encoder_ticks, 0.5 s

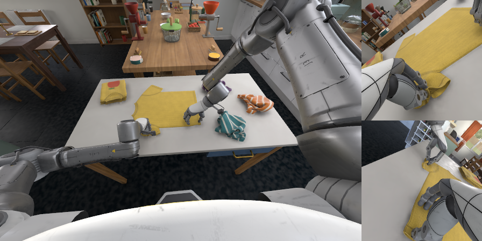R joints 106 32 -146 90 -140 -29 -129, 558 -125 819, 0 0 -100, 0 100 0, 50, tips 13 18 134, 25 84 136, 6 84 136, -11 84 132. L joints 35 50 -72 132 10 -86 86, 502 150 818, 1 -1 -100, -100 1 -1, 0, tips 19 -52 131, 27 -62 136, 6 -52 132, -11 -53 132. Torso joints 721. Base. Camera 129 -6 1411, 60 -5 -80, -9 -100 0
3258,2409,384,3066,452,1723,583,50,13,18,134,25,84,136,6,84,136,-11,84,132,2448,2617,1232,3550,2157,1075,3032,0,19,-52,131,27,-62,136,6,-52,132,-11,-53,132,721,0,0,2048

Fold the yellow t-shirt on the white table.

3250,2407,386,3060,451,1723,582,49,13,18,134,25,84,136,6,84,136,-11,84,132,2449,2616,1232,3546,2159,1076,3031,0,22,-79,116,21,-39,126,6,-49,131,-11,-54,132,721,0,0,2048
